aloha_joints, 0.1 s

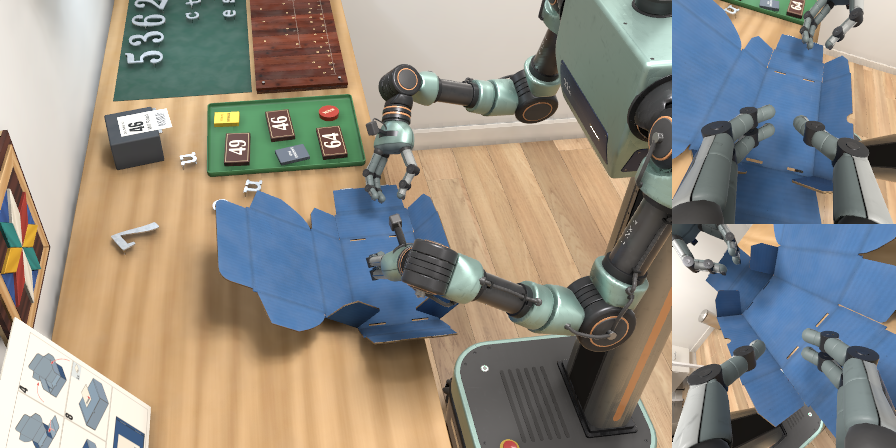R joints -4 16 114 68 -84 63, 433 -113 909, 20 80 -57, 70 -52 -49, 40, tips 0 -29 145, 12 28 147, -12 28 147. L joints 11 9 110 59 -104 37, 467 106 947, 8 -73 -68, -98 -19 10, 20, tips 0 19 145, 12 -18 147, -12 -18 147. Torso joints 728. Base. Camera 681 1047 1957, -9 -72 -69, -99 12 0
[0.194, 0.162, 1.914, 1.026, -1.812, 0.638, 0.16, 0.000, 0.019, 0.145, 0.012, -0.018, 0.147, -0.012, -0.018, 0.147, -0.073, 0.287, 1.988, 1.185, -1.470, 1.107, 0.32, 0.000, -0.029, 0.145, 0.012, 0.028, 0.147, -0.012, 0.028, 0.147, 0.728, 0.000, 0.000, 0.000]

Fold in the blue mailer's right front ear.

[0.203, 0.004, 1.852, 0.821, -1.857, 0.233, 0.16, 0.000, 0.019, 0.146, 0.012, -0.018, 0.147, -0.012, -0.018, 0.146, -0.177, 0.421, 2.062, 1.275, -1.350, 1.404, 0.32, 0.000, -0.030, 0.145, 0.012, 0.028, 0.147, -0.012, 0.028, 0.147, 0.728, 0.000, 0.000, 0.000]
